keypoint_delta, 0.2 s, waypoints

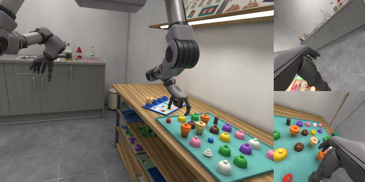R 242 314 818, 0 100 1, 78 0 -63, 86, tips 15 -4 125, 25 97 126, 5 97 126, -11 40 66, -27 38 59. L -499 204 912, -23 97 5, 75 20 -63, 96, tips 15 12 123, 26 -105 124, 5 -106 125, -16 -106 122, -40 -102 103. Base. Camera 1211, 2 27 96, 100 -8 0

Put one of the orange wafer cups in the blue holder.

R519503452500501500500500500t500500500i500499500m500500500r500500500l500500500 L500500500500500501500499501 B500500500
